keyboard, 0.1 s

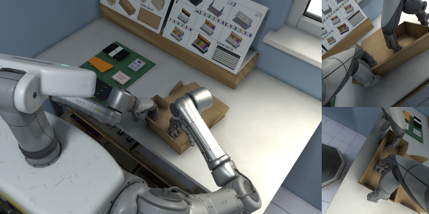R 100 1038 692, 19 92 -35, -62 39 68, 78, tips 11 4 134, 26 99 136, 6 97 135, -11 99 132. L -35 1050 786, 3 100 -4, -73 0 -68, 19, tips 16 -36 133, 25 -71 135, 6 -72 134, -11 -71 131. Base. Camera 1854, 1 77 64, 100 -1 0

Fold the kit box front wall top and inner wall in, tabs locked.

R> z6 middle 0 1 0 L> a2 s1 x15
